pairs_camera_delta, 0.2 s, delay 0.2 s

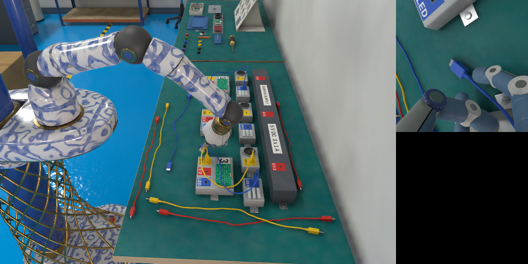R 36 40 1158, -23 37 90, 38 89 -27, 33, tips 0 28 102, 19 12 147, -20 12 147. Base. Camera 780, -2 -80 -61

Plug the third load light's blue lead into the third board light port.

position x=-13 y=+2 z=+23 rotation rx=-0.4 ry=-5.6 rz=-4.2 grip=-1 thumb thumb_x=+0 thumb_y=+0 thumb_z=+0 middle middle_x=+0 middle_y=+0 middle_z=+0 | base forward=+0 left=+0 turn_left=+0.0
